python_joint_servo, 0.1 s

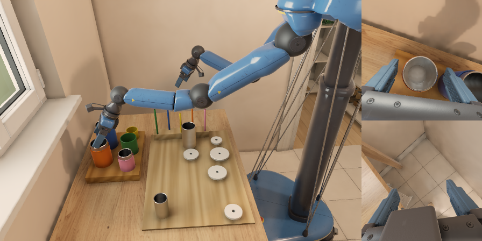R joints 0 21 93 0 -85 8, 660 -215 884, 49 0 -87, -12 -99 -6, 94. L joints 17 49 48 -10 -64 -163, 781 461 922, 48 30 -82, 53 -85 0, 88. Torso joints 644. Base. Camera 95 1162 1587, 33 -77 -55, -93 -36 -5
right.servo_j([-0.002, 0.370, 1.622, -0.003, -1.482, 0.136])
right.gripper.move(0.094)
left.servo_j([0.291, 0.862, 0.842, -0.168, -1.118, -2.840])
left.gripper.move(0.088)
torso.move(0.644)
base.move(0.000, 0.000, 0.000)

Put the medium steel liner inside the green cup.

right.servo_j([-0.002, 0.369, 1.624, -0.003, -1.482, 0.135])
left.servo_j([0.273, 0.748, 1.097, -0.166, -1.261, -2.851])
